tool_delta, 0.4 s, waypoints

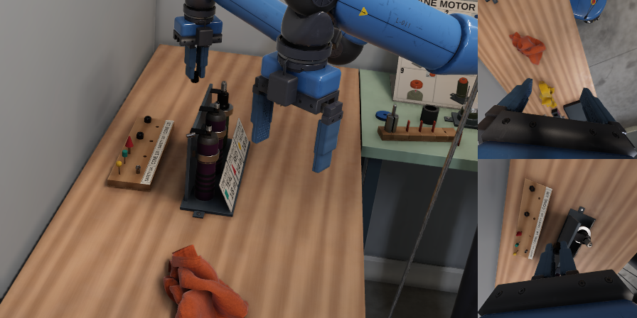R -41 674 1554, -1 100 1, 91 0 42, 15. L 110 486 894, 0 100 0, 75 0 -66, 94. Base. Camera 881, 4 50 87, 100 -8 0

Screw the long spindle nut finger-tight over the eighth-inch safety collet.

R478563484504506453493 L500500500 B500500500
